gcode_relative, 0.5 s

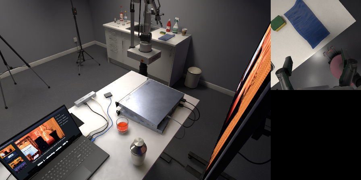R 569 133 209, 31 -18 -93, -48 -88 1, 126. Base. Camera -1658 -1207 927, 61 50 -62, 64 -77 1

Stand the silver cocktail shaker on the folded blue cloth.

G91 G1 X-6.9 Y-0.2 Z2.6 A-0.1 B-0.5 C-0.4 S126.0
